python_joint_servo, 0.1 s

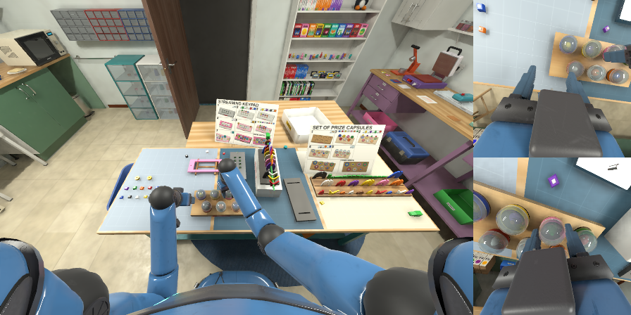R joints -30 26 78 0 -104 0, 521 41 878, 0 0 -100, 50 -87 0, 50. L joints 4 -7 135 2 -104 -3, 433 232 967, 40 0 -91, 0 -100 0, 63. Torso joints 707. Base. Head 0 49. Camera 108 0 1630, 66 0 -75, 0 -100 0
right.servo_j([-0.525, 0.453, 1.363, 0.002, -1.810, 0.004])
right.gripper.move(0.050)
left.servo_j([0.064, -0.131, 2.361, 0.027, -1.815, -0.053])
left.gripper.move(0.063)
torso.move(0.707)
base.move(0.000, 0.000, 0.000)
head.move(-0.002, 0.849)

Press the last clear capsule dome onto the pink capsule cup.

right.servo_j([-0.525, 0.452, 1.361, 0.002, -1.808, 0.004])
right.gripper.move(0.044)
head.move(-0.005, 0.849)
